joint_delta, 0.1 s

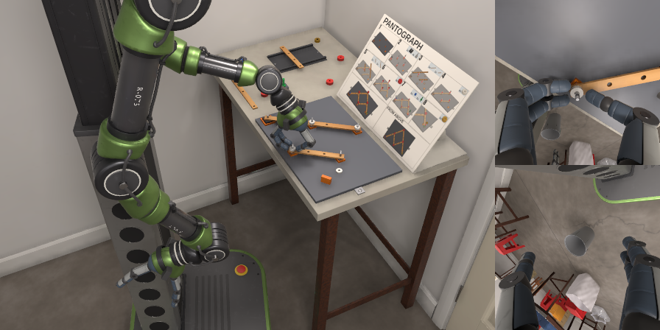R joints -14 -29 63 11 -105 14, -82 -238 718, -52 -11 -85, 85 -6 -52, 126, tips 0 -75 146, 12 74 147, -12 74 147. L joints -10 -26 102 27 -39 139, 332 145 825, 3 -2 -100, 82 -57 4, 20, tips 0 19 129, 12 -17 130, -12 -17 130. Torso joints 779. Base. Camera 170 -1014 1869, 2 73 -69, 100 -6 -4

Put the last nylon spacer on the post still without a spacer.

L500498508497495505501t500501500i500499500m500499500 B500500500
